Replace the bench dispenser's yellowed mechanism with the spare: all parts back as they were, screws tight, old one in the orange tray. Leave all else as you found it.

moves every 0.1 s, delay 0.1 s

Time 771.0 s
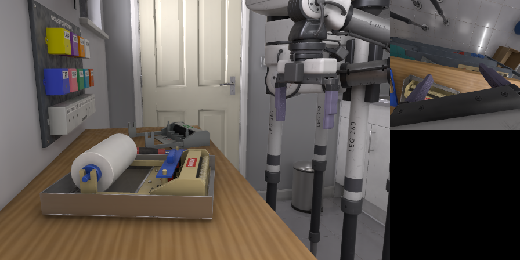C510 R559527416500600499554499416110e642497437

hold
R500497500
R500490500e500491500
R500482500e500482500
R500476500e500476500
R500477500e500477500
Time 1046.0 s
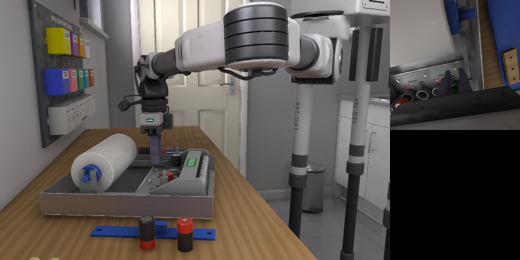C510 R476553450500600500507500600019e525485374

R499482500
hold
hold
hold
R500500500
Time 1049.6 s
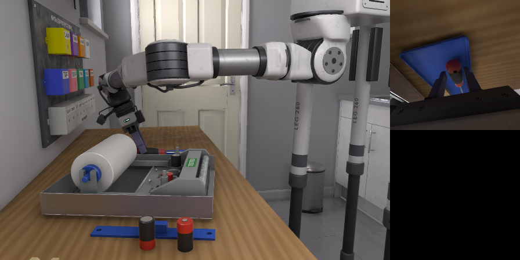C510 R460564501537593505488500599041e488497425

hold
hold
hold
R500500500500500500493
hold
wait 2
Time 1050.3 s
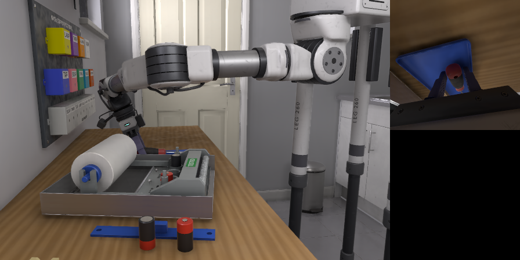C510 R461565501537593505488500599036e488497425

R500500500500500500493
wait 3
R500500500500500500493
hold
hold
R499480500499500508500
R498461500498500516500
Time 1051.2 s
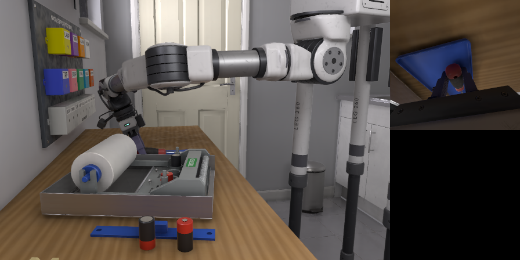C510 R461565501537593504487500599032e489495424

R499450499498500521500
R499453499498500520500
R498456499498500520500
R498458500498501520500e510465492
R500461500498501520500
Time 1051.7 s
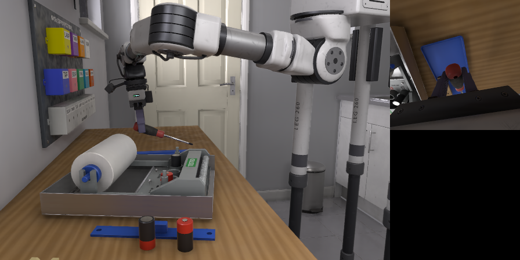C510 R459542501501600500487500599032e493474417

R500464500498501520500
R499469500498503520500e510476495
R499472501498504520500e506490494
R500478500499505520500e504499492
R501482500499506521500e502505491
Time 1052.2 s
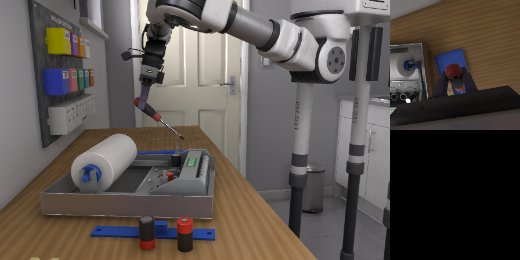C510 R459525501466594497492500600032e498465414

R501486500500507521500e504501491
R500489501500506520500e505495493
R500495501500506520500e503499494
R500499501501506520500e499512493
R500504500502505520500e497517494
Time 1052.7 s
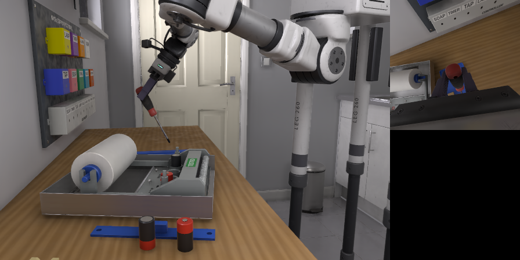C510 R460519502434575502503500600032e499466410

R499506499502503520500
R499510500501502521500
R499512501501501520500
R500512501501501513500
R500511501
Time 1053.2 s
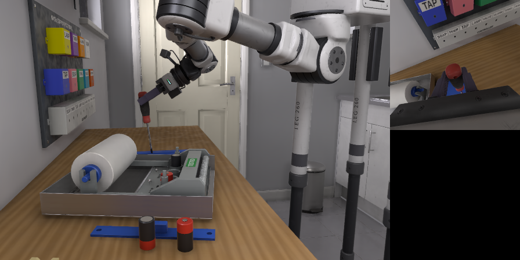C510 R459524502412548507508500600032e496471412

R500507500
R500506500
hold
hold
R499505500500500498507
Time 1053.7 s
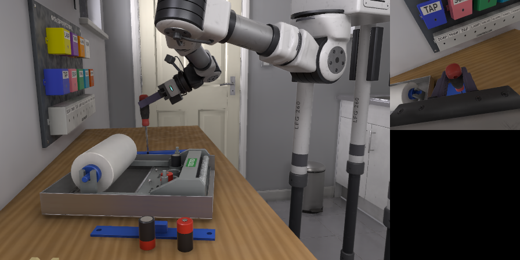C510 R459524502411545507508500600032e496472413

R500505500500500497500
R505505499500500493500
R510506498499500488500
R513506498499500485500
R514506499499500484500
R513506499498500483500
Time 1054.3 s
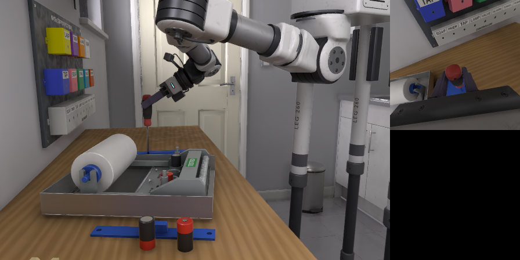C510 R463525501418557507508500600033e497471411

R512506499498500482500
R507506499498500480500
R503505500498500478500
R501505500498500476500
R501504500498500475500
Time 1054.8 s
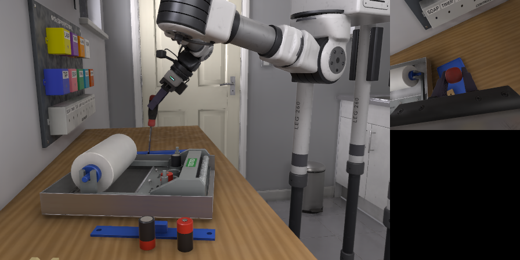C510 R467527501441580504508501600031e497473409

R501504500498500475507
R501503501498500476500
R502503500498500476500
R502503500498500475500
R502503500498500475500
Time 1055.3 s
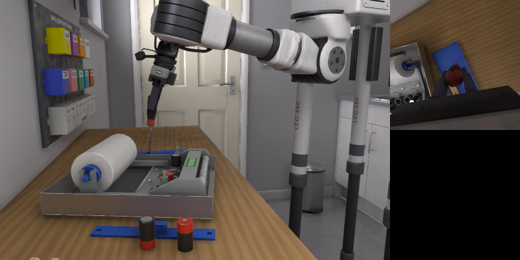C510 R468528501477597502508500600031e495477412

R501504501498500476500
R501507501498500482500
R500511501499500488500
R499514500
R496515500
